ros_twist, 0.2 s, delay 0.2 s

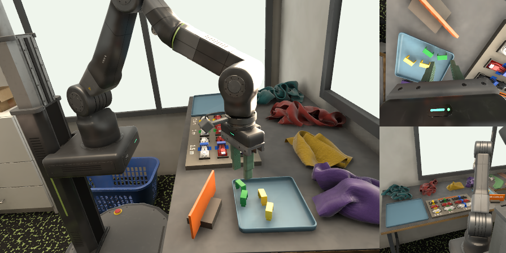R 571 -328 70, -1 0 -100, -47 88 0, 38. Base. Camera 510 -841 433, -10 90 -41, 99 6 -11

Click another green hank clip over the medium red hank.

twist: {linear: {x: -0.003, y: 0.001, z: -0.070}, angular: {x: -0.04, y: 0.00, z: -0.03}}
gripper: {position: 0.038}
cmd_vel: {linear: {x: 0.000, y: 0.000}, angular: {z: 0.00}}
